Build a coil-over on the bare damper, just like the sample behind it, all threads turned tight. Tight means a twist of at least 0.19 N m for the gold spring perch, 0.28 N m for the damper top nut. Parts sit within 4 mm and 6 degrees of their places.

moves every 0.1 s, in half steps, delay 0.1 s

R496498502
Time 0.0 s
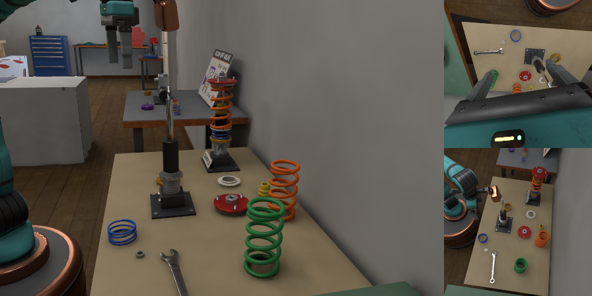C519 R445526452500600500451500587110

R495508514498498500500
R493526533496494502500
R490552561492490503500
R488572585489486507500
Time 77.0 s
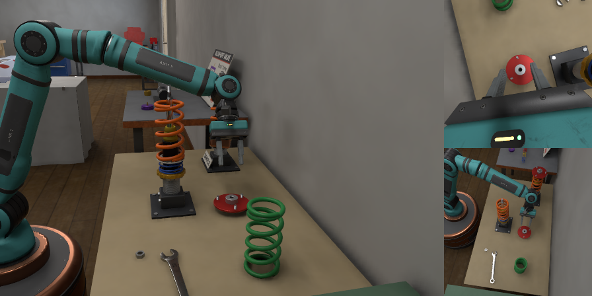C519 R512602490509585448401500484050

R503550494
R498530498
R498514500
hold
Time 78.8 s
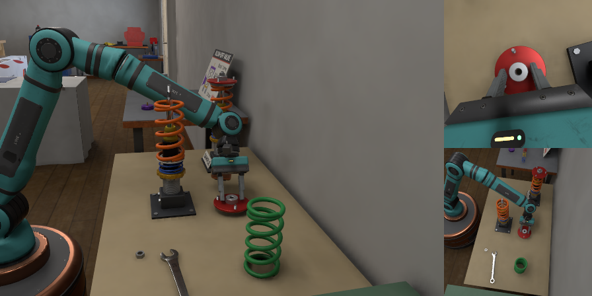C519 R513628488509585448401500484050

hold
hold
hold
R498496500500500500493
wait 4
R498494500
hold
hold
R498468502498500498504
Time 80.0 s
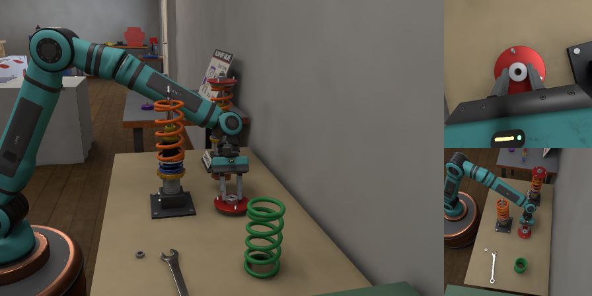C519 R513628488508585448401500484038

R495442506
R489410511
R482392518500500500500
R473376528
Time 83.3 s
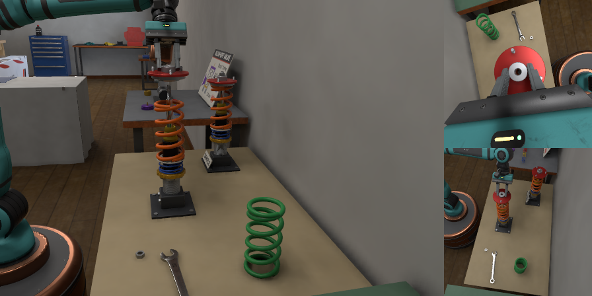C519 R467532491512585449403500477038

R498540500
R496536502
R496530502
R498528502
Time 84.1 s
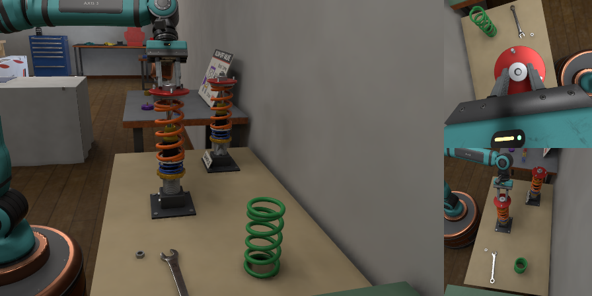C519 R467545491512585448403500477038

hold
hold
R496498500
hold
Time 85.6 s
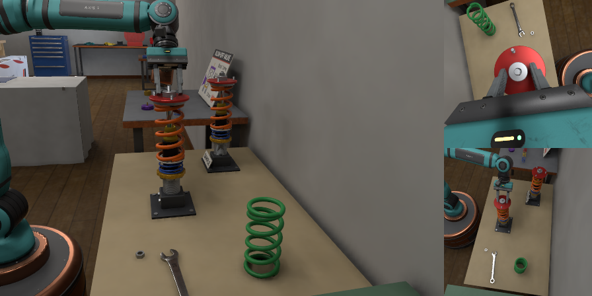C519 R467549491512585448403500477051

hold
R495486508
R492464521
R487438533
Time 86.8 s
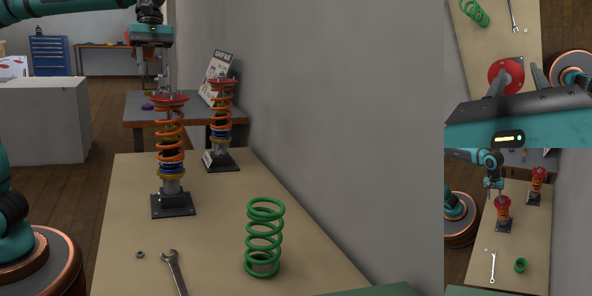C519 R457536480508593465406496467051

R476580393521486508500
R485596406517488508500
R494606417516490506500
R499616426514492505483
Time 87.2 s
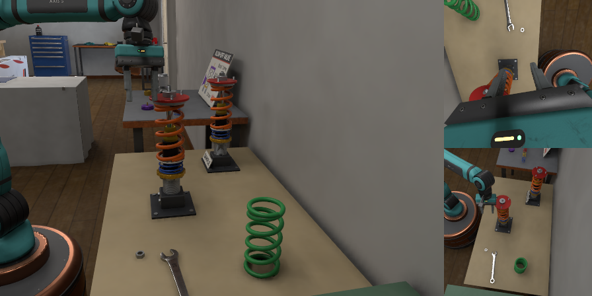C519 R454551462506597478409496458051

R501620430512494505500
R502622432512494505500
R502620432510494503500
R504620434512494503500
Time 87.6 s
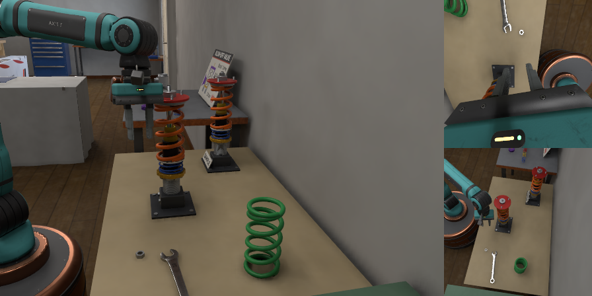C519 R455574449503599487411497454034

R502620434512492503500
R502622434512492503500
R504620432510492503500
R504618438510494503500
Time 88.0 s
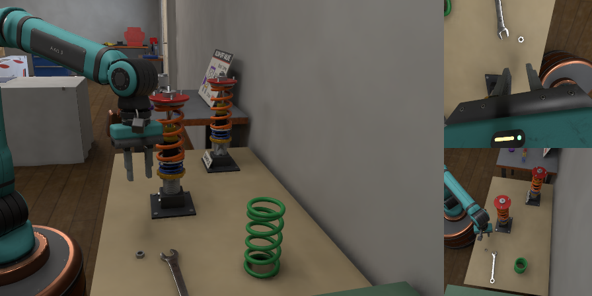C519 R456592439502600493413498450034

R503610444510494503500
R500598456
R499584468506496501500
R498566482
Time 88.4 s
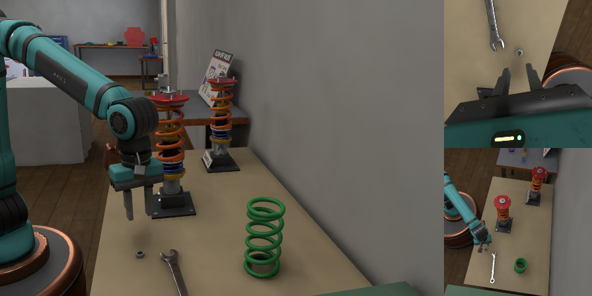C519 R457611429500600499415500447034

R499550492
R500530498
hold
R498504500
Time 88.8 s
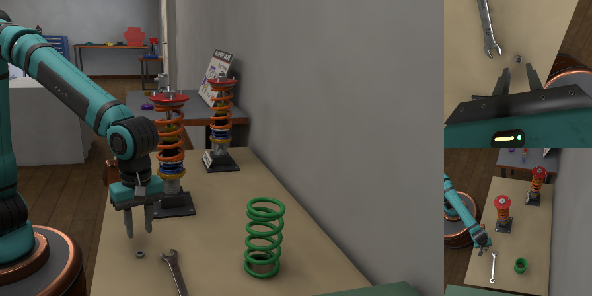C519 R457620428500600500415500447034

hold
hold
hold
R498522500
R496546500
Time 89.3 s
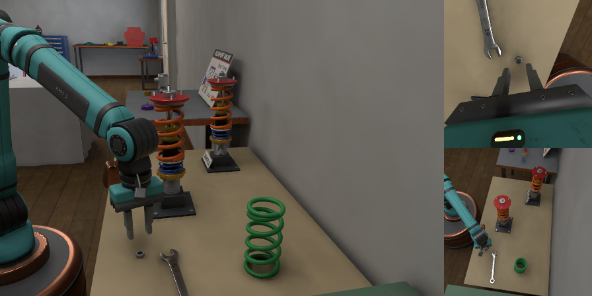C519 R457620428500600500415500447034

R496564500500502500500
R498562500
R498552502
R498540502
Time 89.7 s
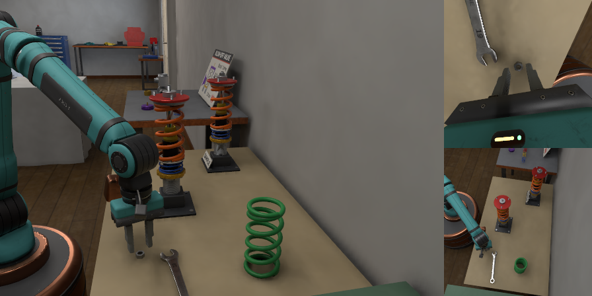C519 R456631428500600500415500447034

R498524502
hold
hold
R498498500500500500481
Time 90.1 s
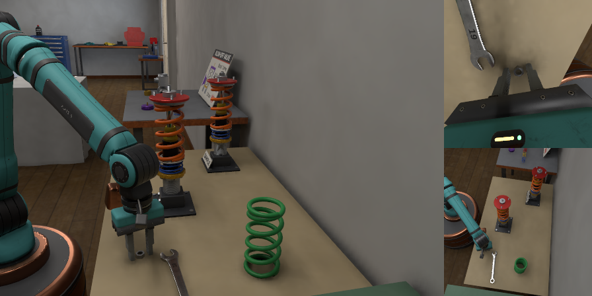C519 R456635428500600500415500447034

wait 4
R498496500500500500495
hold
hold
R498498502
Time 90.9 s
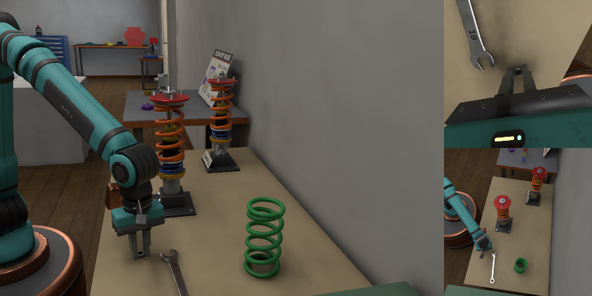C519 R456635428500600500415500447018

R498494502
R498470504
R497440506
R500408516
R503388526
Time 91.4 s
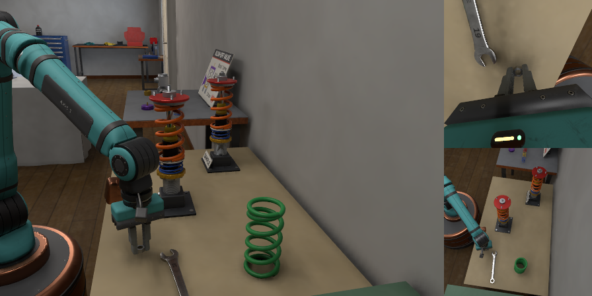C519 R456630428500600500415500447018

R506372543
R507366555500498500500
R508360561
R510360563
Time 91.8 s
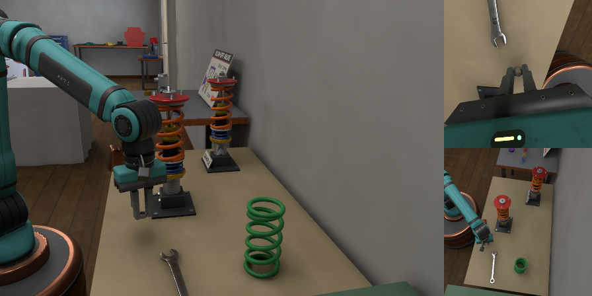C519 R458609435500600500415500447018

R510360563
R510360565
R508360565
R508360565500498500500
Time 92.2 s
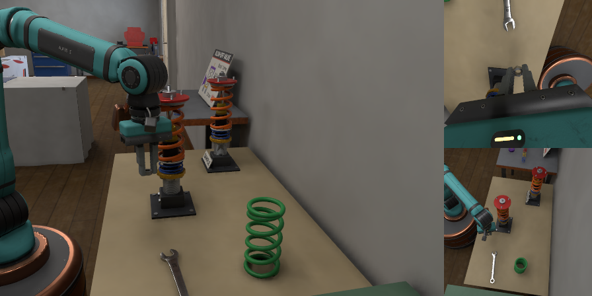C519 R460585446500600500415500447018

R510360565
R510360567
R509362571
R510368579
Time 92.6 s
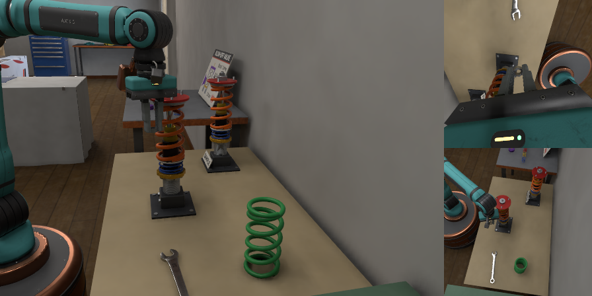C519 R462562457500600499416499446018

R511380591
R514392604500498498500
R513410612
R513426612
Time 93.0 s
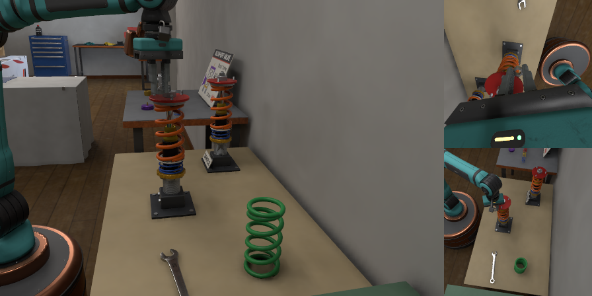C519 R464542473500600499416500446018

R511444599502498500500
R508462581
R505486555
R501504532
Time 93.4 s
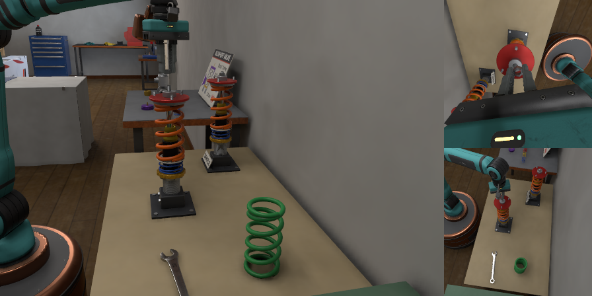C519 R467533489500600499417500445018

R498510516
hold
hold
hold
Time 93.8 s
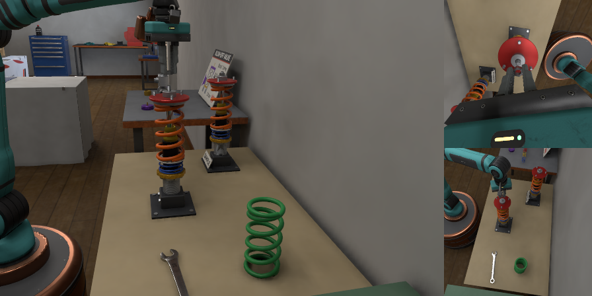C519 R467535491500600500417500445018

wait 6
R498512500
R498526498500502500500
R498532498500508500500
R496528500500518500500
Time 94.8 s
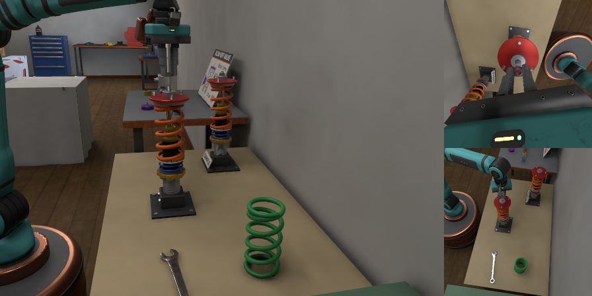C519 R467537491500600500416500445018

R496520502500544500500
R496512502500570500500
R496508500500594498500
R496506500500606498500
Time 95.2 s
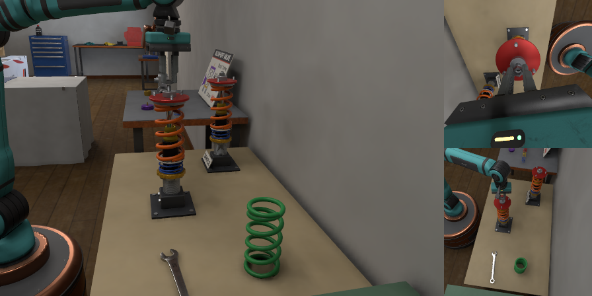C519 R467541491500600500407500464018

R494504499500614498500
R494502501500618500500
R496500502500618500500
R496498502500618498500
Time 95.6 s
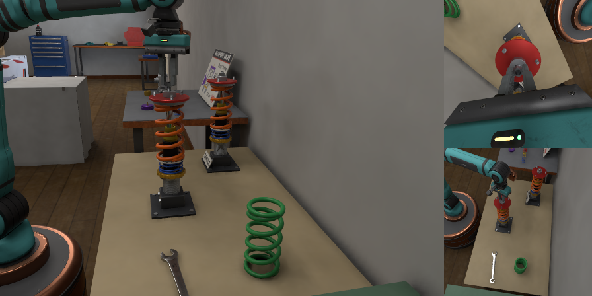C519 R466542491500600500407500536018

R496498504500618498500
R496498504500618498500
R496500504500622498500
R496502504500626500500
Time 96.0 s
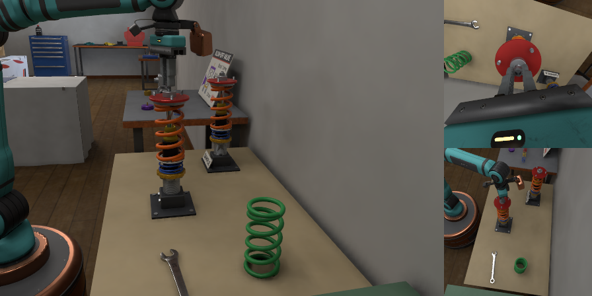C519 R466543491500600500444500583018

R496502504500630500500
R498504504500634500500
R498502502498636500500
R498502502498636498500
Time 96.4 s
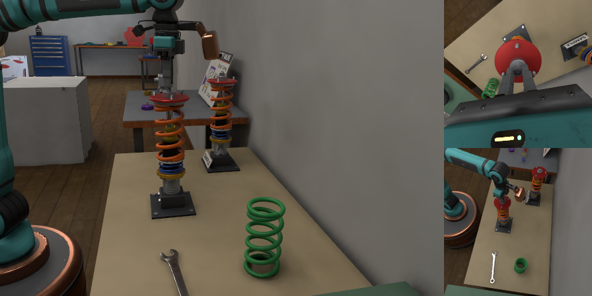C519 R466543492500600500516500599018

R500500502500634498500
R500500502500626500500
R500500502500588500500
R498500502500546500500
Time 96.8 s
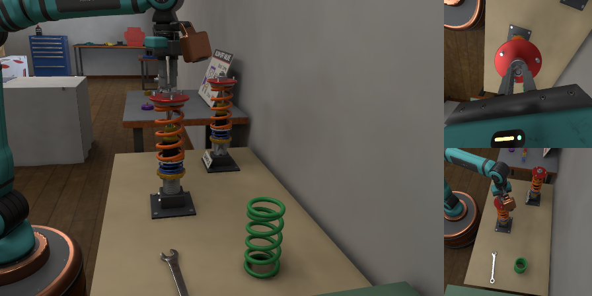C519 R466544492500600500581500558018

hold
R498500502500504500500
hold
hold
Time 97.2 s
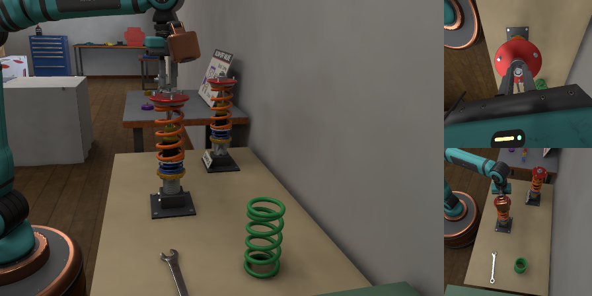C519 R466544492500600500592500540018

hold
R498500502500500500510
R498500502500500500508
hold
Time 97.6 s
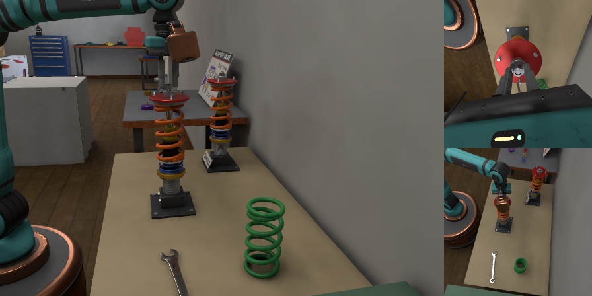C519 R467544492500600500592500540028

hold
R501498490
R509498471
R515498465
